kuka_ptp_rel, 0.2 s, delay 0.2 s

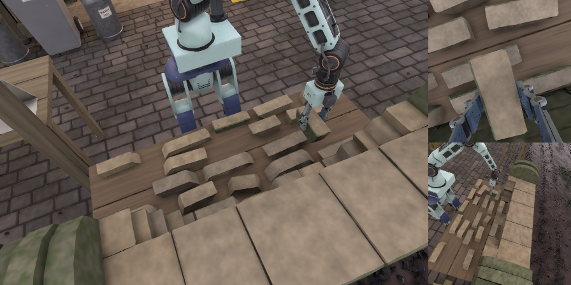R joints -27 46 7 98 -8 36 40, 472 277 184, 1 1 -100, 5 100 1, 59. Torso joints 424. Base. Camera 918 -203 919, -57 13 -81, 36 93 -10

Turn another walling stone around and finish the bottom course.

PTP_REL {A1 1.28, A2 -1.33, A3 -3.79, A4 1.27, A5 3.62, A6 -0.16, A7 7.37}
GRIP(44.7)
